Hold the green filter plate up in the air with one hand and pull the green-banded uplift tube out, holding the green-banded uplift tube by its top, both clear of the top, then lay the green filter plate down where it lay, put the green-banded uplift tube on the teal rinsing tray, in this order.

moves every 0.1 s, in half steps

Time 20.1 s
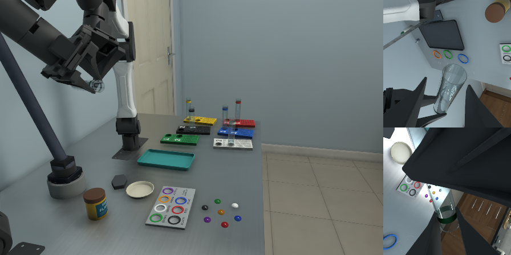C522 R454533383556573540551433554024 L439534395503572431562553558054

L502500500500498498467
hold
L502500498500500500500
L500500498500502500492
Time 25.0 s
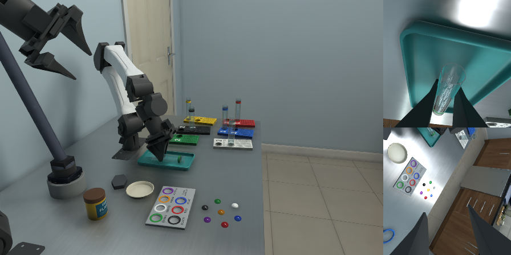C522 R449522379558570542548429552055 L473613455543590492518501598029

hold
hold
L500500500
L500490500
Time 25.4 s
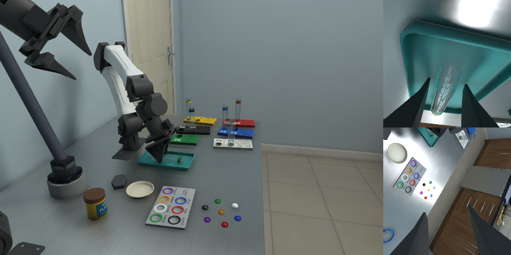C522 R449522379558570542548429552055 L473613455543590492517501598045

L496466501
L492434499
L488410498
L480398501
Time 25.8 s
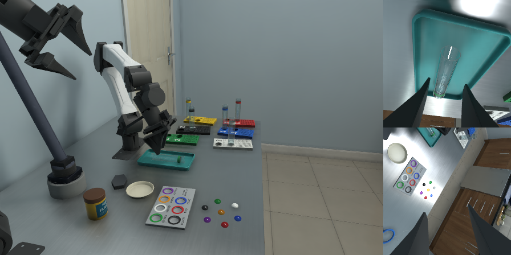C522 R449521379558570542548429552055 L472602455542590491518501598045

L479408505
L481430507
L487458506
L495478505
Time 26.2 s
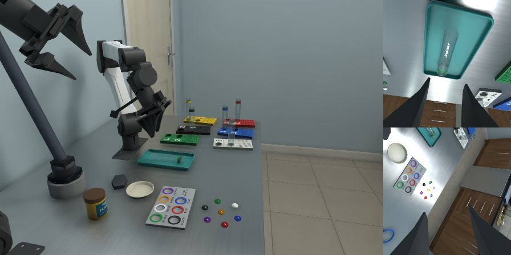C522 R449521379558570542548429552055 L468589456542590492518501598045

hold
hold
hold
hold
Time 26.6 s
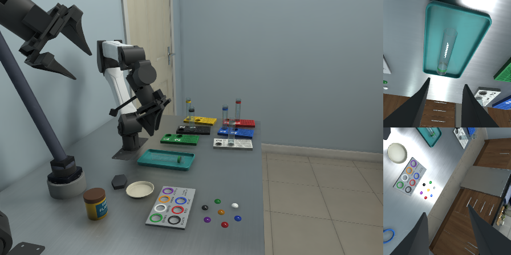C522 R449521379558570542548429552055 L468588456542590492518501598045

hold
hold
hold
hold
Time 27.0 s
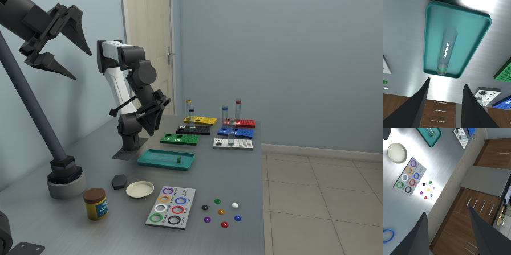C522 R449521379558570542548429552055 L468588456542590492518501598045

done
